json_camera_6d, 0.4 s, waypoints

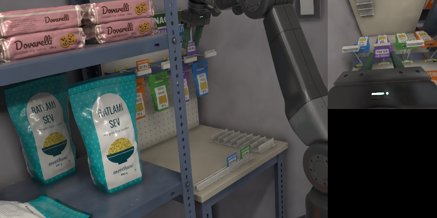R 95 -234 1385, -14 86 49, -71 26 -65, 49. Base. Camera 547, -10 -96 -27
{"arm": {"position": [0.095, -0.234, 1.385], "rotation": [0.687, 0.443, -0.575, -0.712, 0.255, -0.654], "gripper": 0.049}, "base": [0.000, 0.000, 0.000]}

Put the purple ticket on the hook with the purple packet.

{"arm": {"position": [0.090, -0.226, 1.393], "rotation": [0.686, 0.457, -0.567, -0.712, 0.257, -0.653], "gripper": 0.047}, "base": [0.000, 0.000, 0.000]}
